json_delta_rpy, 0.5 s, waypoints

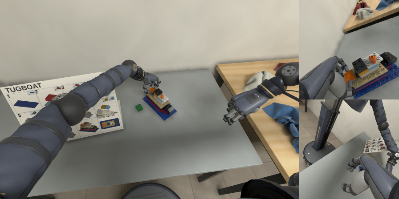R 352 -386 174, 1 0 -100, -19 98 0, 43, tips 15 18 125, 24 75 125, 6 76 126, -10 40 66, -21 39 59. L 636 -95 68, -11 -7 -99, -53 85 0, 16, tips 17 -25 107, 17 -67 108, 6 -45 63, -10 -43 56, -22 -41 51. Base. Camera 120 -9 667, 60 -8 -79, -13 -99 0

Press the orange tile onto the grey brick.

{"right": {"position": {"x": 3.2, "y": -0.9, "z": -1.2}, "rotation": {"roll": 0.1, "pitch": 0.3, "yaw": 0.0}, "thumb": {"thumb_x": 0.2, "thumb_y": -0.5, "thumb_z": -0.9}, "index": {"index_x": -0.1, "index_y": 1.0, "index_z": 0.0}, "middle": {"middle_x": 0.0, "middle_y": -0.1, "middle_z": 0.0}, "ring": {"ring_x": 0.0, "ring_y": -0.6, "ring_z": 0.0}, "little": {"little_x": 0.2, "little_y": 0.0, "little_z": 0.0}}, "left": {"position": {"x": -0.6, "y": -0.9, "z": -6.7}, "rotation": {"roll": 0.4, "pitch": 0.0, "yaw": 0.1}, "grip": 0.01, "thumb": {"thumb_x": 0.6, "thumb_y": -11.8, "thumb_z": -4.2}, "index": {"index_x": 2.0, "index_y": 12.1, "index_z": -5.2}, "middle": {"middle_x": 0.0, "middle_y": 0.0, "middle_z": -0.1}, "ring": {"ring_x": -0.1, "ring_y": -0.2, "ring_z": -0.2}, "little": {"little_x": 0.7, "little_y": 0.8, "little_z": 0.7}}, "base": {"forward": 0.1, "left": 0.0, "turn_left": 0.0}}
